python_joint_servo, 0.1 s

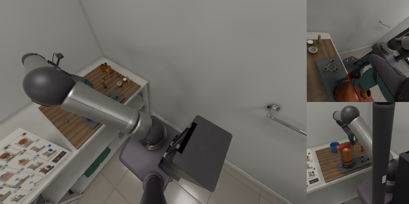R joints -25 47 -31 65 1 104 144, 542 13 1029, 0 0 -100, -84 -54 0, 30, tips 15 24 124, 24 69 125, 6 69 125, -10 43 56, -22 42 51. Torso joints 678. Base. Camera -17 99 1548, 30 -42 -86, -81 -58 0
arm.servo_j([-0.437, 0.813, -0.534, 1.135, 0.018, 1.814, 2.517])
arm.gripper.move(0.030)
arm.move_thumb(0.015, 0.024, 0.124)
arm.move_index(0.024, 0.069, 0.125)
arm.move_middle(0.006, 0.069, 0.125)
arm.move_ring(-0.010, 0.043, 0.056)
arm.move_little(-0.022, 0.042, 0.051)
torso.move(0.678)
base.move(0.000, 0.000, 0.000)

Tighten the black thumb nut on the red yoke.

arm.servo_j([-0.548, 0.671, -0.489, 1.359, -0.255, 1.511, 2.149])
arm.gripper.move(0.042)
arm.move_thumb(0.015, 0.018, 0.124)
arm.move_index(0.024, 0.074, 0.125)
arm.move_middle(0.006, 0.076, 0.125)
arm.move_ring(-0.010, 0.042, 0.059)
arm.move_little(-0.021, 0.039, 0.055)
